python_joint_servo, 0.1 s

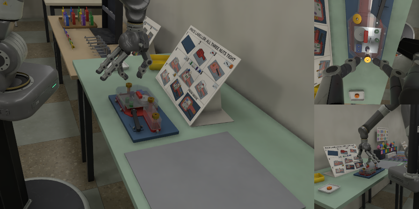R joints -16 9 15 120 -19 60 165, 432 217 990, 0 0 -100, -85 -53 0, 35, tips 0 -30 175, 30 125 157, 0 28 178, -30 125 157. Torso joints 719. Base. Camera 607 -769 1450, -6 86 -51, 99 12 9
arm.servo_j([-0.284, 0.159, 0.263, 2.089, -0.334, 1.053, 2.873])
arm.gripper.move(0.035)
arm.move_thumb(0.000, -0.030, 0.175)
arm.move_index(0.030, 0.125, 0.157)
arm.move_middle(0.000, 0.028, 0.178)
arm.move_ring(-0.030, 0.125, 0.157)
torso.move(0.719)
base.move(0.000, 0.000, 0.000)

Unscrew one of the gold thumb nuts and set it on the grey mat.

arm.servo_j([-0.289, 0.159, 0.259, 2.090, -0.333, 1.053, 2.909])
arm.move_thumb(0.000, -0.031, 0.176)
